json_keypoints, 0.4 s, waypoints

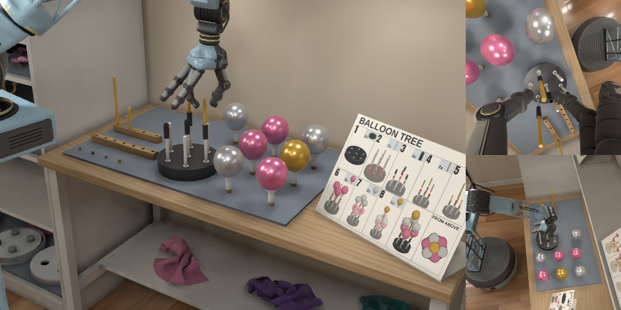R 713 -68 252, -9 3 -100, -94 34 10, 35, tips 0 -31 176, 30 113 167, 0 28 178, -30 121 160. Camera -535 -1323 910, 67 61 -43, 68 -74 0
{"arm": {"points": [723.6, -72.0, 371.9, 738.5, -77.5, 249.7, 686.6, -58.8, 255.2], "thumb": [0.0, -30.6, 176.0], "index": [30.3, 113.0, 166.7], "middle": [0.0, 28.1, 178.1], "ring": [-30.3, 121.3, 160.1]}}

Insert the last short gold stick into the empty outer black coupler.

{"arm": {"points": [723.8, -71.4, 383.9, 739.2, -77.0, 261.7, 686.2, -57.9, 267.3], "thumb": [0.0, -31.6, 175.6], "index": [30.3, 122.8, 158.6], "middle": [0.0, 28.4, 177.9], "ring": [-30.3, 124.9, 156.6]}}
